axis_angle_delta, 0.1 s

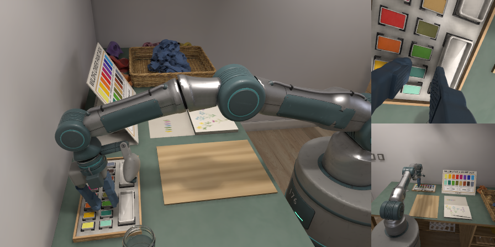R 741 -6 55, -23 1 -97, -97 1 23, 31. Base. Camera 654 554 671, -16 -82 -55, -98 17 4

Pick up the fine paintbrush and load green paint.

position: -2.6 -3.3 2.0
base: 0.0 0.0 0.0
